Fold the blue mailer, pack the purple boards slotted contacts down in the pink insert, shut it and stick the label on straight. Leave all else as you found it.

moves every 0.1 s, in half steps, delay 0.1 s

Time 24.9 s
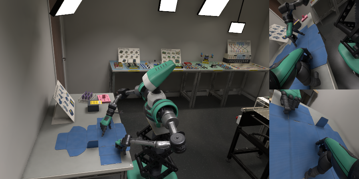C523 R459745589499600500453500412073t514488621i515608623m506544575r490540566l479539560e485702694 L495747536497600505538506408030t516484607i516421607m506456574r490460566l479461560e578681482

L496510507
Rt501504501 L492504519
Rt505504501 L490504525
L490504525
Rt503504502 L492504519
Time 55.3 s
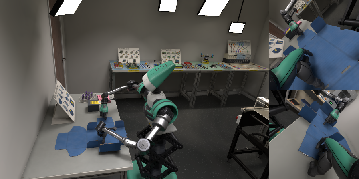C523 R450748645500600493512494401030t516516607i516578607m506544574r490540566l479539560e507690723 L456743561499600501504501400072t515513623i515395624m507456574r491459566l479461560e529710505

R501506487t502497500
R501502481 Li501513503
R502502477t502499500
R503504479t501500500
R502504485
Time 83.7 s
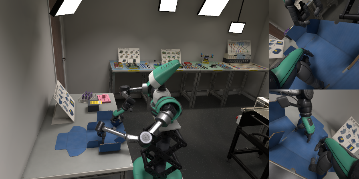C523 R481721586500600500402500479014t517526606i518567607m506543574r490540566l479539559e491685675 L456743561499600501502502400066t516510622i515401625m507456574r491459566l479461560e533706519

L498502499500500500500
Li501508502
R493496498 L498506499
R477466492499498504500 L503518497498498499500t498502501
R463440487498498509500 L505530497495496497500
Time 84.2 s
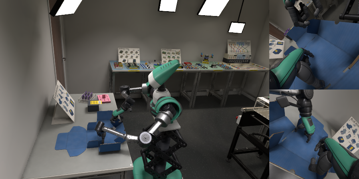C523 R479718585499600500402499479014t517526606i518567607m506543574r490540566l479539559e491684675 L455743561499600502502502400063t518509623i516405626m507456574r491459566l479461560e533706519

R492446494496496516500 L505534495t497501500
R538472504494496522500e496468509 Li500503501
R575498517493496527500e497466513 Lt499499500i501502501
R589516522493496527500e499474502 Li501502500
R593530523495494526500e499472490 Lt499498501i501501500
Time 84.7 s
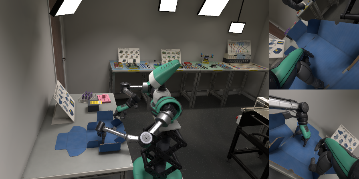C523 R486711587482598495405481477014t517526606i518567607m506543574r490540566l479539559e490677676 L456743561499600502504502400064t516510623i515404627m507456574r491459566l479461560e533707519

R586544521494494524500e501482473 Lt499498500i501500500
R554566515495496520500e503504472 Li501500500
R520590505497498513500e502528477 Li501500500
R487598497500500506500e503538489 Li502499500
R471592493501500502500e502546501
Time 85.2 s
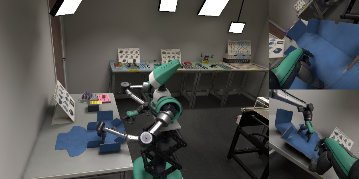C523 R500726590464593490411463475014t517526606i518567607m506543574r490540566l479539559e490676671 L456743561499600502504502400064t515509623i515403626m507456574r491459566l479461560e533706519

R463568491
R463544493
R474518495 Li502499500
hold
R496502499
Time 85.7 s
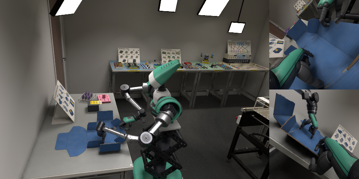C523 R494738589464593490411463475014t517526606i518567607m506543574r490540566l479539559e491683672 L456743561499600501504502400064t516509623i515403626m507456574r491459566l479461560e533706519

Rt501503500i500498501
R496502499t501505500i500496501 Li502498500
Ri500495500 Li502498499
Rt500503500i500495500
Ri501495500 Li502497499
Rt500501500i501495500
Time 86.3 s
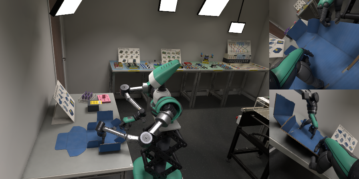C523 R494739589464593490411463475006t518531606i518562608m506543574r490540566l479539559e491683672 L456743561499600501504501400064t516508623i516402625m507456574r491459566l479461560e533706519

Rt500502500i501495500 Li502499500
Rt500503500i500495500 Li501499500
Rt500504500i500495500 Li501500500
Ri501494500
Rt500502498i501496497 Li501501501
